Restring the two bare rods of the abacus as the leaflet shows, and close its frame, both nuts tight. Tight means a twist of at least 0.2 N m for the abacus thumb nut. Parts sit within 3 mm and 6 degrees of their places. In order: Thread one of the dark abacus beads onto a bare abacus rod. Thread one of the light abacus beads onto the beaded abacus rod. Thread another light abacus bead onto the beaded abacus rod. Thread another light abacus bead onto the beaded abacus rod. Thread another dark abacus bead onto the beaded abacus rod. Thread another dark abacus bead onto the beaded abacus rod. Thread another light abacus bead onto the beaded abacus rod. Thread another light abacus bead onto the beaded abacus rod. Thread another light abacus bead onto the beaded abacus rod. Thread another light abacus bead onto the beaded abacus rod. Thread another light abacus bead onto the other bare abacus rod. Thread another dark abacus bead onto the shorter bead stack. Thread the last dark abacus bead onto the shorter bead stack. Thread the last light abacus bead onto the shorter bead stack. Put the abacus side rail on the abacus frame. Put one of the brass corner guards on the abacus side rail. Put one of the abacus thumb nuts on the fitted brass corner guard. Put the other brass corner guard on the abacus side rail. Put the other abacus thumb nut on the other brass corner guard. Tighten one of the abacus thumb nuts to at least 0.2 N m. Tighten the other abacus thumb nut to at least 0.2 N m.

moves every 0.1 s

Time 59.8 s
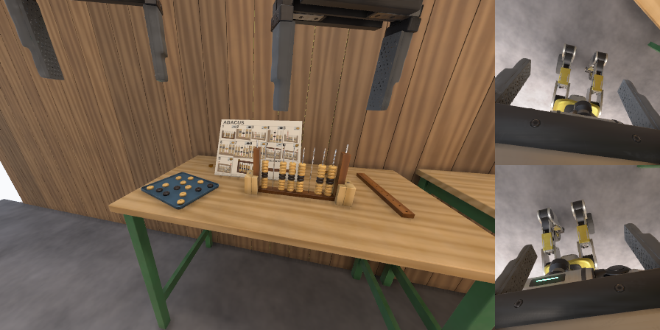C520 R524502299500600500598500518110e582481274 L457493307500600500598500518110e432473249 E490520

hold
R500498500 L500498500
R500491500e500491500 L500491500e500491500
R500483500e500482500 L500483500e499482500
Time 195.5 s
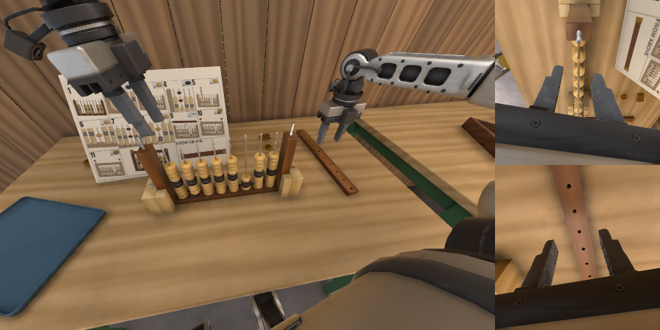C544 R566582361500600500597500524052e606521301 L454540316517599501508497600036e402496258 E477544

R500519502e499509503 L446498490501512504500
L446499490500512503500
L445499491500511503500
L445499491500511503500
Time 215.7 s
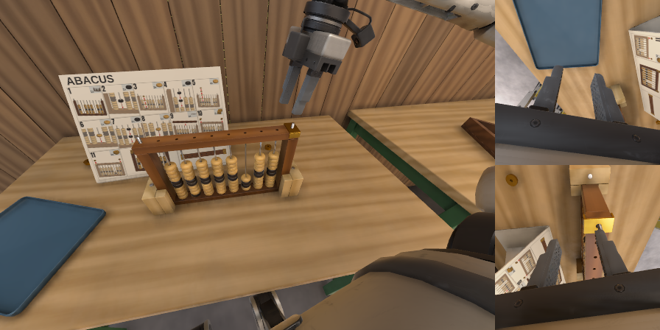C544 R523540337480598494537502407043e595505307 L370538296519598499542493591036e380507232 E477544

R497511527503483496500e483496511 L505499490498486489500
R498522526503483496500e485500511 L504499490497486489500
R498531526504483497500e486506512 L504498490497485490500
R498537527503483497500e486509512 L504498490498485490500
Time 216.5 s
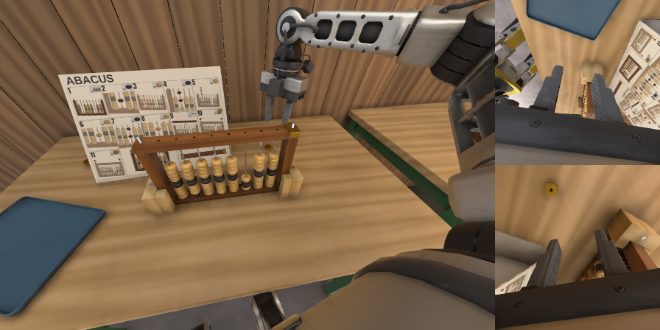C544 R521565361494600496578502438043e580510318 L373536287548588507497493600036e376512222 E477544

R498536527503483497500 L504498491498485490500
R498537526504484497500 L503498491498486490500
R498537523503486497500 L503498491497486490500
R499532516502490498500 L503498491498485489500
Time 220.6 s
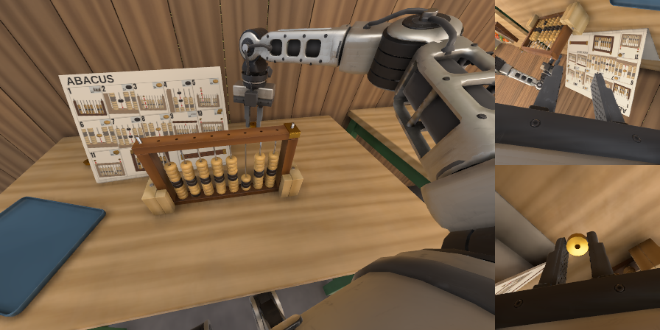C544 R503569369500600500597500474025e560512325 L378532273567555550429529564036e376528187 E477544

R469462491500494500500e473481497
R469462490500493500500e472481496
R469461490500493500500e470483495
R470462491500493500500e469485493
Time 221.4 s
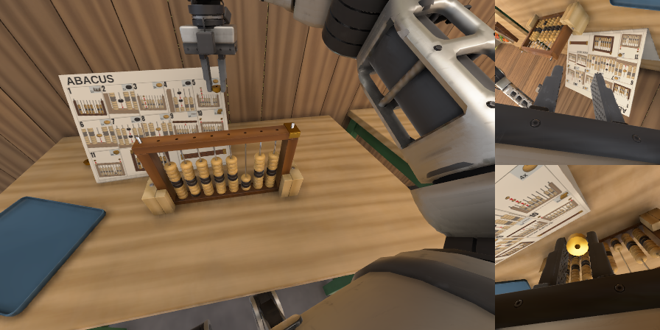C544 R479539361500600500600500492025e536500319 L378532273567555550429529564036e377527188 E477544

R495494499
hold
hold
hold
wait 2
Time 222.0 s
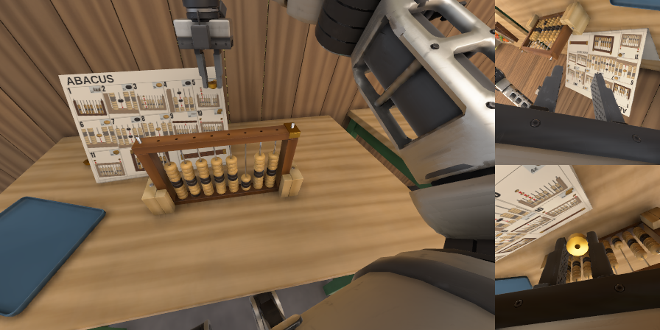C544 R478538361500600500600500493025e534499319 L378532273567555550429529564036e376527187 E477544

B500500497
B500500491
B499500484
B498500477
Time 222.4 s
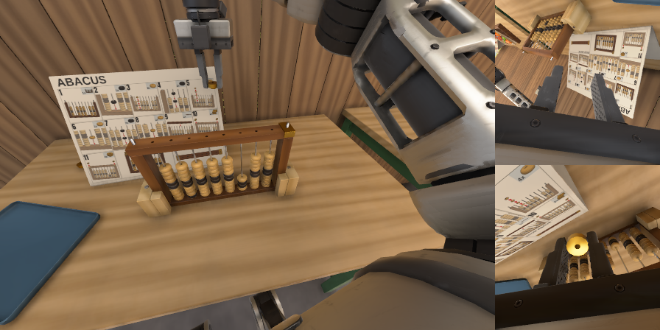C544 R478538361500600500600500493025e533499319 L378532273567555550429529564036e377527186 E477544

B498500471
R501500500 B498500465
R501500500 L500500501 B498500460
B498500454
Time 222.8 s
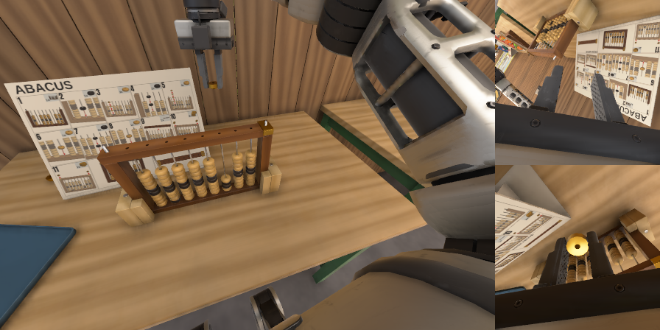C544 R478538361500600500600500493025e532499319 L378532273567555550429529564036e377527186 E477544

B498500448
L500500501 B497500443
R501500500 B496500438
L501500500 B496500434
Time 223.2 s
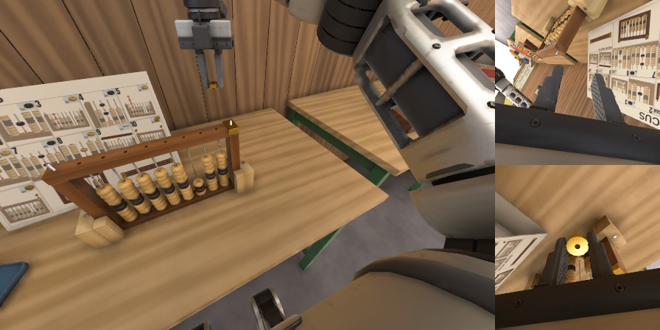C544 R478538361500600500600500493025e532499320 L378532273567555550429529564036e377527185 E477544

B496501430
B496501426
L500500500 B496500423
B496500420
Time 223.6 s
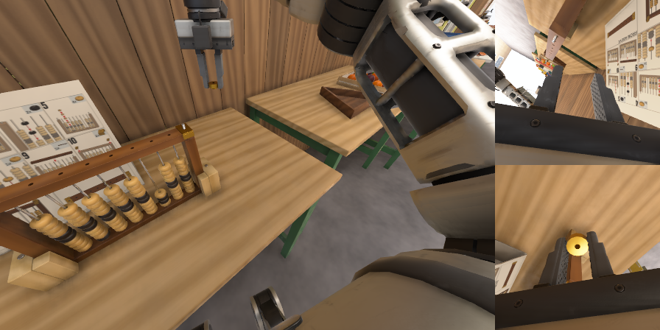C544 R478538361500600500600500493025e535499319 L378532273567555550429529564036e376527188 E477544

B496500418
B496501416
B496501416
B495500415
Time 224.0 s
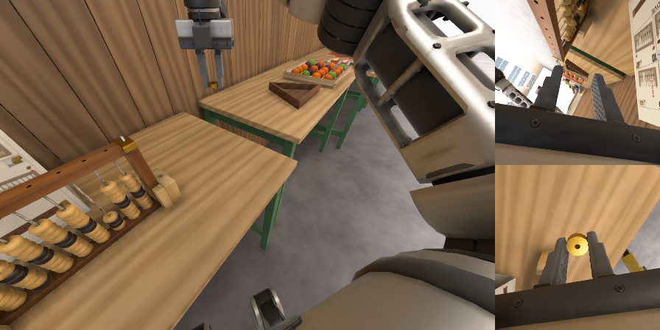C544 R478538361500600500600500493025e531499320 L378532273567555550429529564036e377527184 E477544

B495500414
B495500414
B496500416
R500500500 B496500417
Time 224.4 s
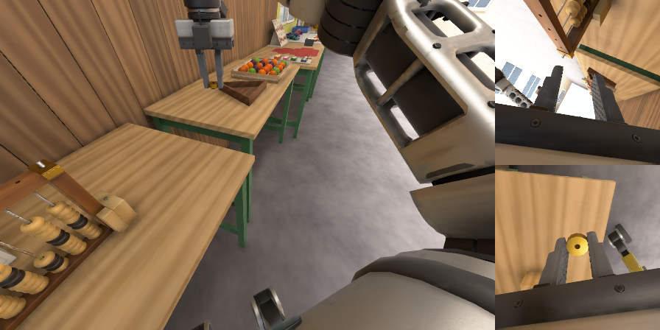C544 R478538361500600500600500493025e531499320 L378532273567555550429529564036e377527184 E477544

B496501419
B496501421
B496500424
B496500427
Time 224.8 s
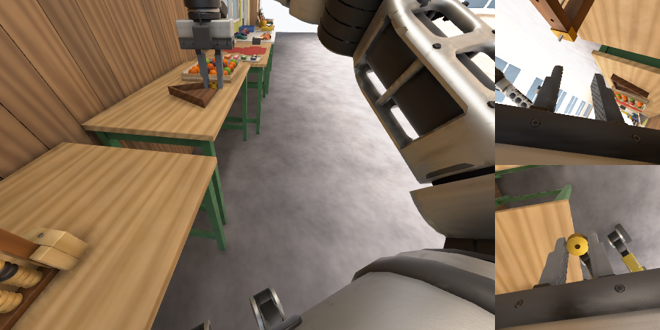C544 R478538361500600500600500493025e535499319 L378532273567555550429529564036e376527188 E477544

B496500431
B496500435
B497500439
B497500444
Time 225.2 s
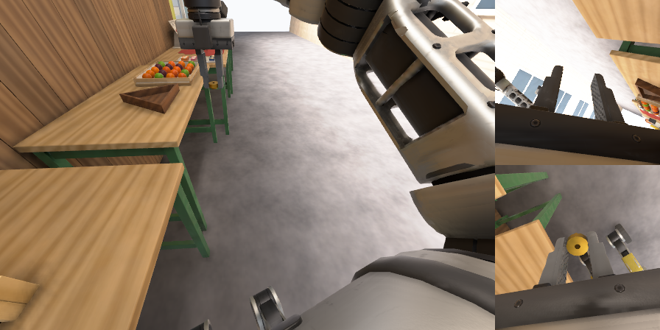C544 R478538361500600500600500493025e532499320 L378532273567555550429529564036e377527185 E477544

R499500500 B497500450
L499500499 B498500456
B498501461
R499500500 B498501467
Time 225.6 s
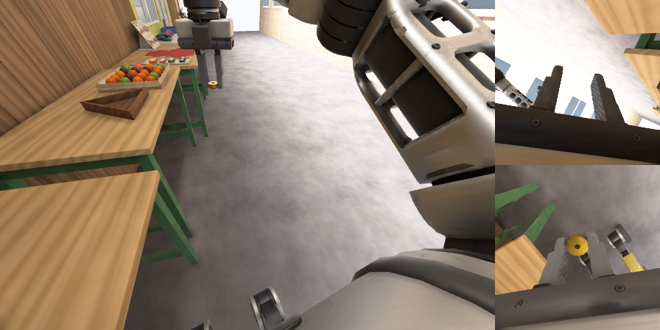C544 R478538361500600500600500493025e533499319 L378532273567555550429529564036e377527186 E477544

L500500499 B498500473
B499499479
B500500486
R499500500 L500500499 B500500493
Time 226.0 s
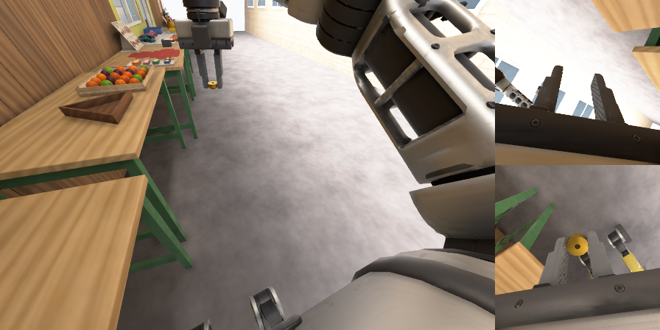C544 R478538361500600500600500493025e534499319 L378532273567555550429529564036e376527187 E477544

L499500499 B497500499
B488500505
B476500511
B463500517
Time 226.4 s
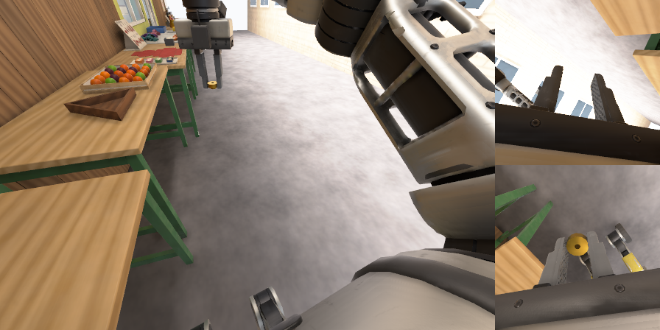C544 R478538361501600500600499493025e534499320 L378532273567555550429529564036e376527190 E477544

B452499522
B444499525
R500499499 B439498528
L500500499 B436498529
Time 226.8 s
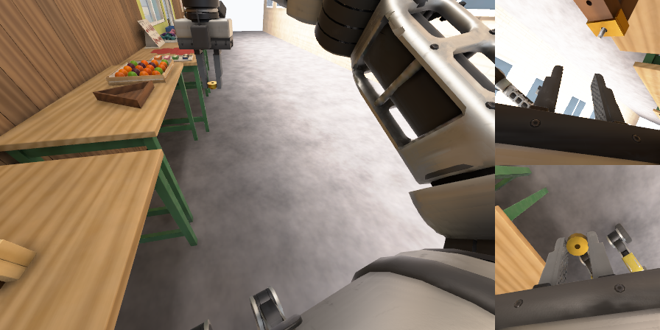C544 R478538361501600500600499493025e533499321 L378532273567555550429529564036e375527192 E477544

B436498529
B439499528
B444499526
B452499522
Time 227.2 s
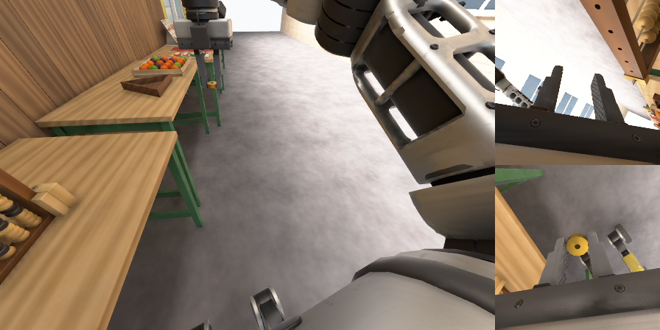C544 R478538361501600500600500493025e533499321 L378532272567555550428529564036e375528191 E477544

B462499518
R501501501 L500500502 B473499513
B486500507
B497500504
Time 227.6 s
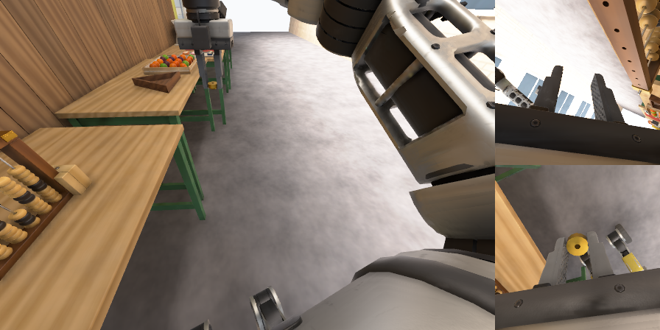C544 R478537361500600500600500493025e534499319 L378532273567555550428529564036e376528188 E477544

R499501502 B504500510
B507500521
B509500534
R498499499 B511501545
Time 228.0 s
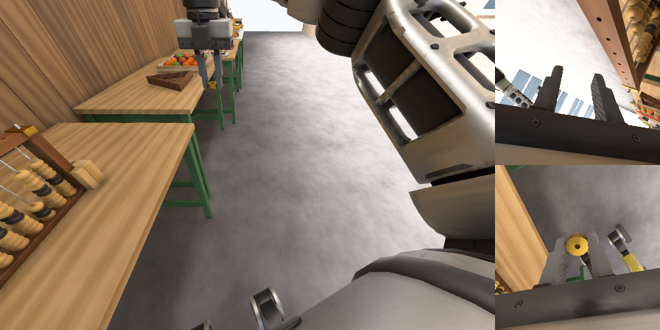C544 R478538361500600500600500493025e536499318 L378532273567555550429529564036e376527189 E477544

L499500499 B513501554
B515501561
L500500499 B517501568
R500500500 B519501574
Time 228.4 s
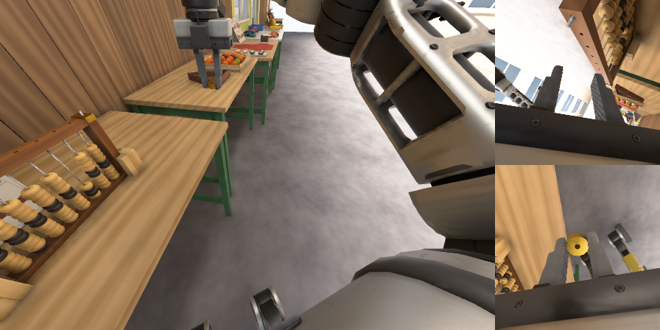C544 R477537361500600500600500493025e536499317 L378532272567555550428529564036e376528190 E477544

B520501577
R499500500 B521502579
L500500499 B521502579
B520501577
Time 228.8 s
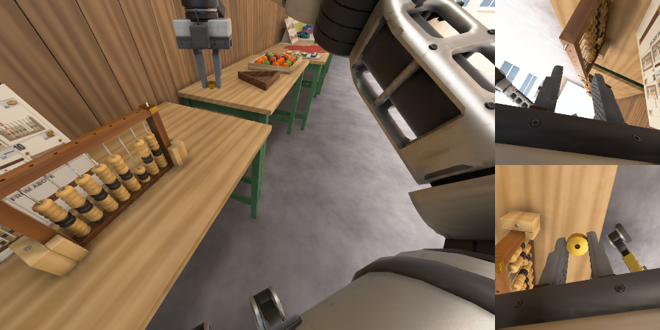C544 R477538361501600500600499493025e536499317 L378532272567555550428529564036e376528190 E477544

L500500500 B519501573
R501500500500500501500 B518501568
B516501561
B514501552
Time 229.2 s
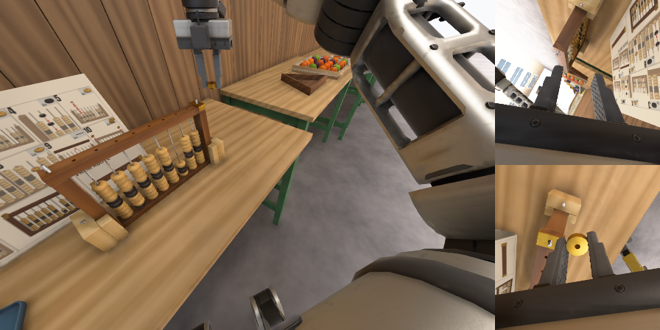C544 R477538361500600500600500493025e534499319 L378532272567555550429529564036e377528187 E477544

L501500500 B511501543
R501500500 B508500533
B505500521
R502499500 L501499501 B503500510
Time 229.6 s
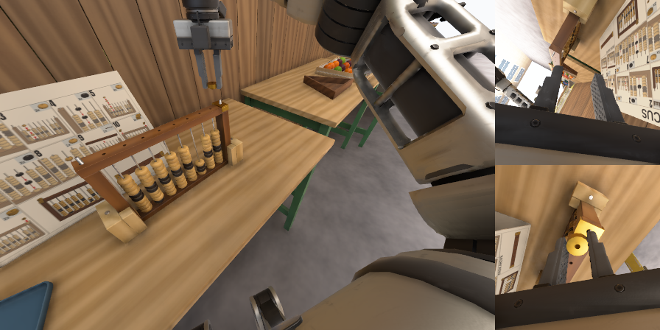C544 R478538361500600500600500493025e534499319 L378532272567555550429529564036e377528188 E477544

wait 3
R500500500
hold
hold
E505497
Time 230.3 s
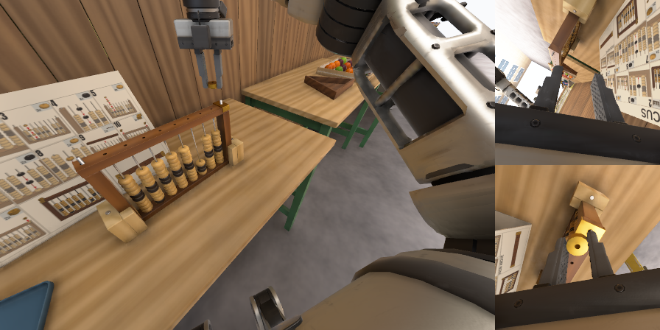C544 R478538361500600500600500493025e534499319 L378532272567555550429529564036e376527188 E477544

E526489
E558475
E590462
E612452
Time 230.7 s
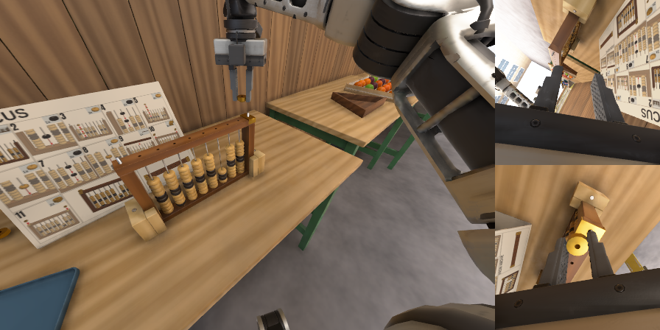C539 R504539362500600500597500474025e551501310 L388534294575555536442529576036e371529211 E488539

E617450
E603456
E572470
hold
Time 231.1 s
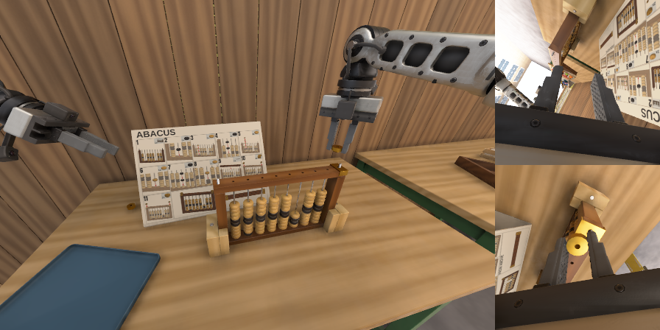C528 R562544345500600500575500434025e581506278 L428538335584555500481529594036e376534268 E514528

hold
hold
hold
hold
hold
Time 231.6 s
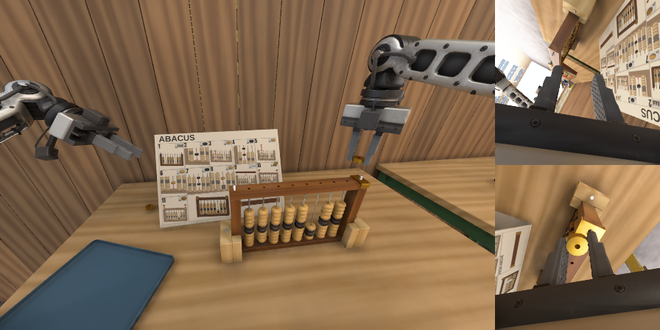C527 R568544341500600500572500430025e584506273 L435539339584555495487529595036e379534275 E517527

L499502501500500499494
L496511506499498496500
L491523513497496493500
L487534519495495490500
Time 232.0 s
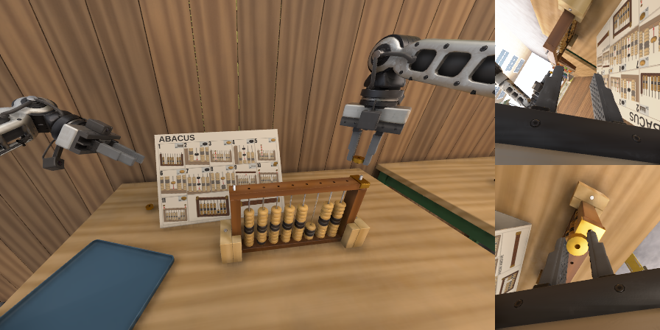C527 R568544341500600500572500430025e584506273 L433544341587550496486532594034e379535274 E517527

L485540522495494487500
L484542524495493486500
L484542524495493487500
L484542523495493487500
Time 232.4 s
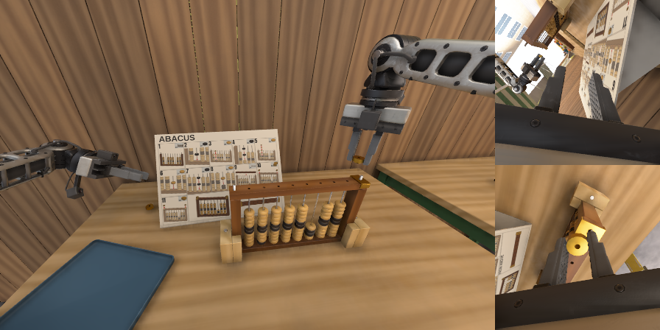C527 R568544341500600500572500430025e584506273 L426561351595532501485542589030e381537279 E517527

L485540522495494488500
L489533516497495491500
L494525510498497495500
L497513504
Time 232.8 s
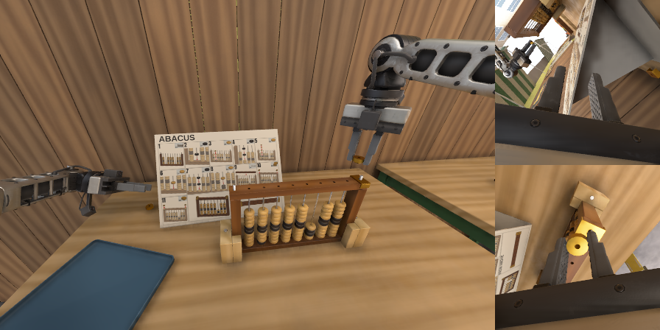C527 R568544341500600500572500430025e584506273 L421577359598518507485549586030e387542289 E517527

hold
L500500500500500500500
hold
hold
L509501501
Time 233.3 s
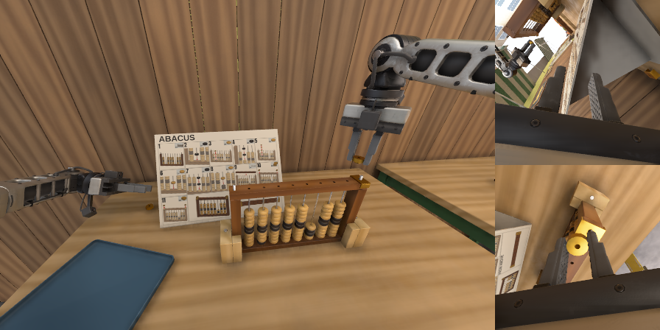C527 R568544341500600500572500430025e584506273 L421577359598518507485549586030e388543290 E517527

L518503502
L522504502
L522504502
L521504502e500496500
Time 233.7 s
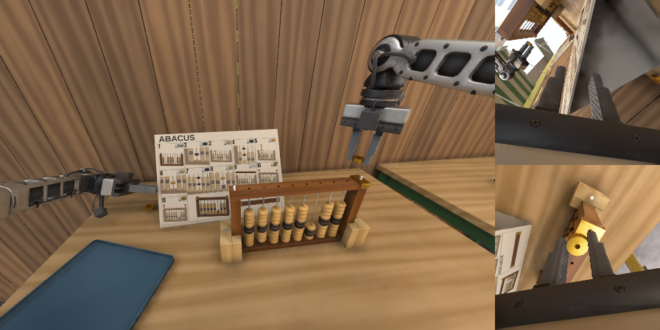C527 R568544341500600500572500430025e584506273 L429578359598518507485549586030e388542290 E517527

L518503502
L511502502
hold
L500500500
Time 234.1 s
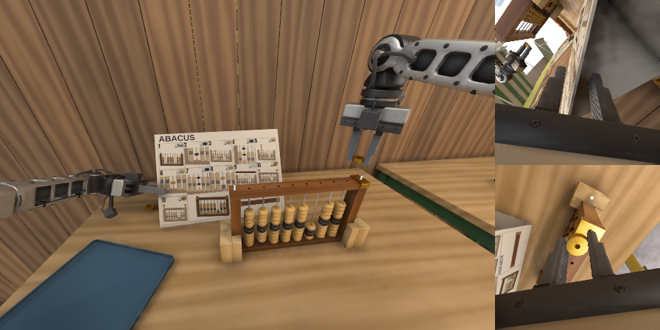C527 R568544341500600500572500430025e584506273 L435579360598518507485549586030e388541290 E517527

L500500500500500500470
hold
L500500500
hold
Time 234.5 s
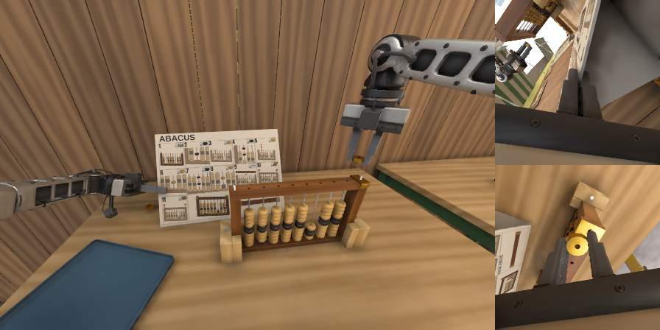C527 R568544341500600500572500430025e584506273 L435579360598518507485550586003e388542290 E517527

L501500500
L509501501
L519501502
L524501503
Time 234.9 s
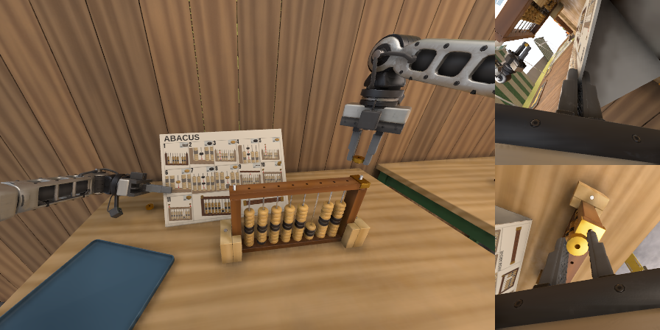C527 R568544341500600500572500430025e584506273 L440579361598518507485550585003e388541290 E517527

L525501503
L524501503
L524501503
L524501503
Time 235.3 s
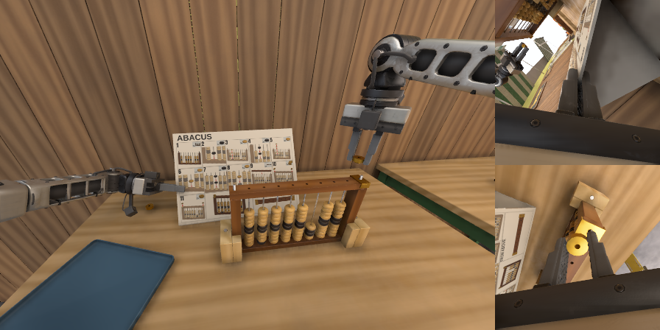C527 R568544341500600500572500430025e584506273 L450579362598518507485550585003e389541292 E517527

L524501503
L524501503
L524501503
L524501503e507498509
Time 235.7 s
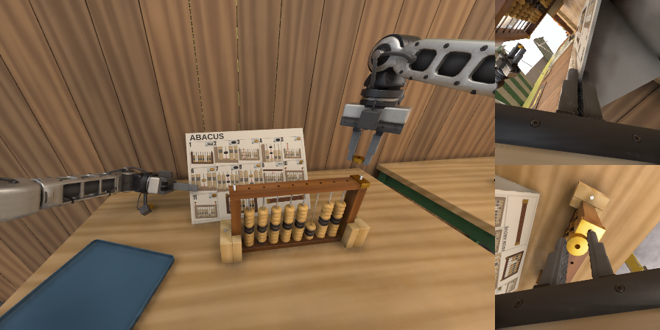C527 R568544341500600500572500430025e584506273 L460579363598518507485550585003e391542294 E517527

L524501503e508497510
L524501503
L524501503
L524501503
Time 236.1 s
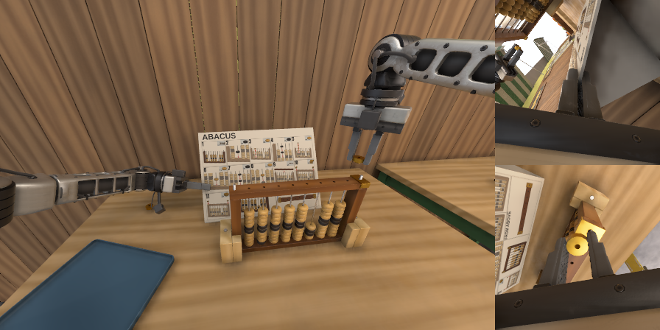C527 R568544341500600500572500430025e584506273 L470579365598518507485550585003e394541298 E517527

L525501503
L524501503
L524501503
L524501503
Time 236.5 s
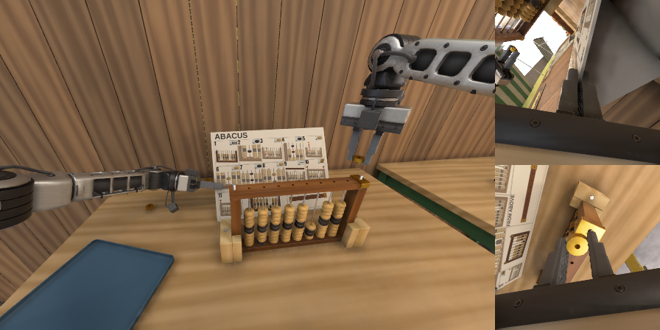C527 R568544341500600500572500430025e584506273 L481579366598518507485550585003e398542301 E517527

L524501503
L524501504
L524501504
L524501503
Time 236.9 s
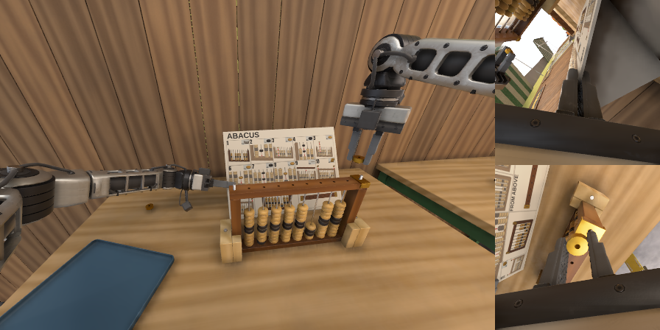C527 R568544341500600500572500430025e584506273 L491579367598518507485550585003e403542305 E517527

L524501503
L523501503e514498510
L520501503
L512501502
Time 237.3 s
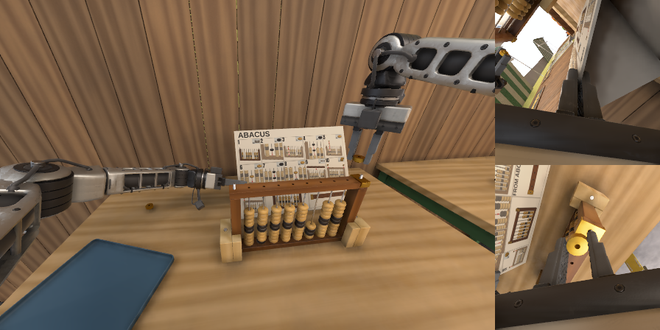C527 R568544341500600500572500430025e584506273 L500579368598518507485550585003e408542309 E517527

hold
L501501500
hold
L500500500500500500500
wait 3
L500501500500500500527
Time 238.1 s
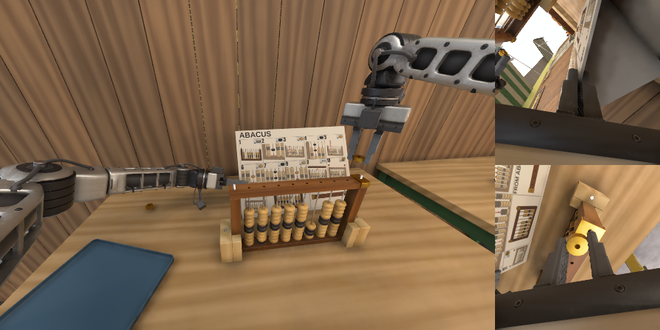C527 R568544341500600500572500430025e584506273 L500579368598518507485550585003e409542309 E517527

L498501500501500501500
L485498499
L472494499500499500529
L465494501498496503500
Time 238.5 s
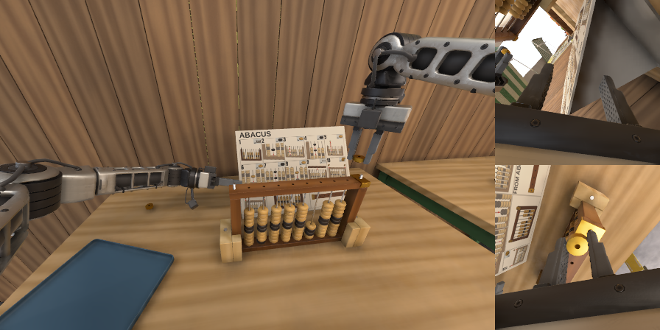C527 R568544341500600500572500430025e584506273 L492578368598519508483550585059e405541307 E517527

L467495504497494507500
L476496508496491510500
L485499511495489512500
L489500512494488513500
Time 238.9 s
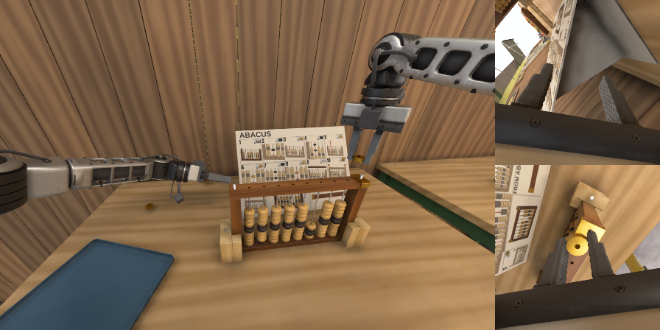C527 R568544341500600500572500430025e584506273 L483576372592535520464551578059e399535302 E517527

L489500511494487513500
L488499511494487513500
L488499511494488514500e503478499
L488499511494488514500e505479500
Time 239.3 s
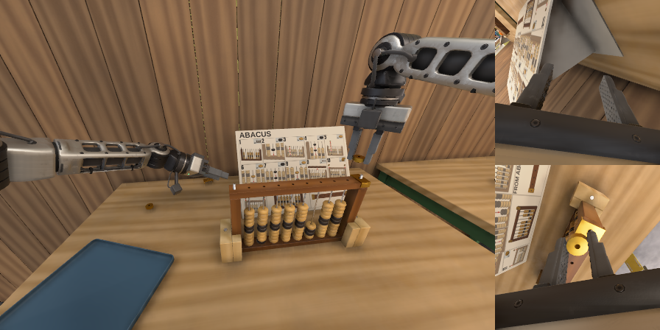C527 R568544341500600500572500430025e584506273 L478576376578554532440547565059e398526300 E517527

L488500511494488513500e507480501
L488499511494487513500e509480502
L488499510494487513500e511480503
L487500510494487513500e513481504
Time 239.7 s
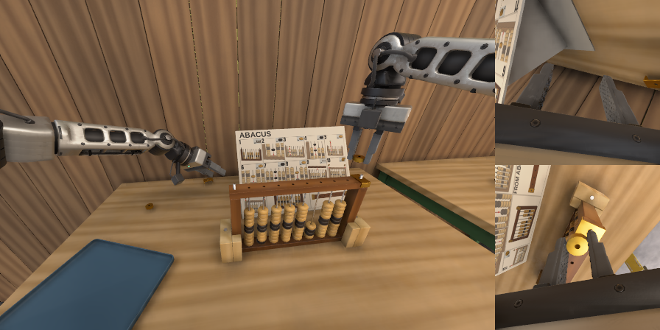C527 R568544341500600500572500430025e584506273 L473576381559570539422539548059e402517301 E517527

L487501511495486513500e515482505
R500500500 L488502512496485512500e516484505
L489504513498484510500e516487506
L489506515500484509500e516491507
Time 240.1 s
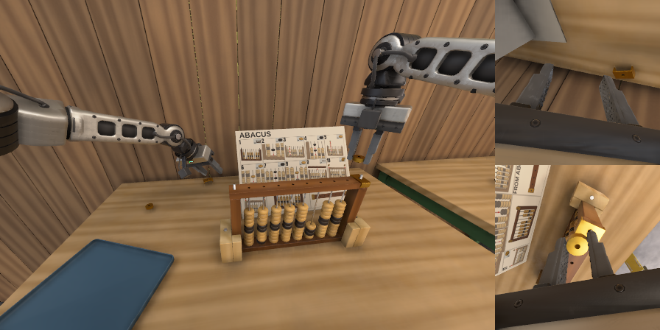C527 R568544341500600500572500430025e584506273 L467577386537580547408527527059e408511303 E517527

L490507515501483508500e517494508
L491510515502483507500e519495508
L492511515504483507500e520496509
L493511515505483506500e520499510
